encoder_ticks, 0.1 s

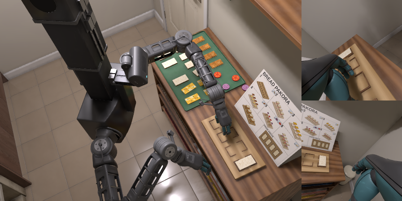R joints 91 68 -59 128 -102 95 -124, 451 -252 1135, 0 0 -100, 100 0 0, 96, tips 15 -12 123, 21 106 124, 4 106 125, -13 107 122. L joints 85 44 -96 102 80 -44 7, 550 76 878, 1 0 -100, -58 81 -1, 63, tips 15 -7 124, 23 -86 125, 6 -85 125, -10 -40 66. Torso joints 283. Base. Camera 541 -691 2404, -23 49 -84, 97 21 -14
3084,2823,1375,3503,889,3132,634,96,15,-12,123,21,106,124,4,106,125,-13,107,122,3012,2548,953,3210,2954,1549,2124,63,15,-7,124,23,-86,125,6,-85,125,-10,-40,66,283,0,0,2048

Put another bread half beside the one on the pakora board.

3083,2823,1374,3505,888,3132,635,96,15,-12,123,21,106,124,4,106,125,-13,107,122,3015,2664,941,3317,2954,1553,2111,63,15,-7,124,23,-86,125,6,-85,125,-10,-40,66,284,0,0,2048
